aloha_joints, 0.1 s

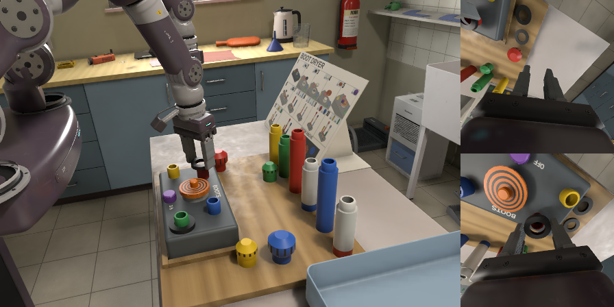R joints -37 44 9 98 -1 25 0, 408 74 129, 6 4 -100, -61 79 0, 53. L joints 14 17 21 102 1 40 0, 423 280 237, 0 -1 -100, -25 97 -1, 30. Torso joints 807. Base. Camera 333 -693 538, 17 87 -46, 97 -23 -7
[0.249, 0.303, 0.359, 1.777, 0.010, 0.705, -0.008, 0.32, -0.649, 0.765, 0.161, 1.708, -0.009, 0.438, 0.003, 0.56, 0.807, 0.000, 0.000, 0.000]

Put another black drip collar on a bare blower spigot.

[0.249, 0.303, 0.359, 1.777, 0.010, 0.705, -0.008, 0.32, -0.649, 0.791, 0.173, 1.696, -0.010, 0.410, 0.004, 0.50, 0.807, 0.000, 0.000, 0.000]
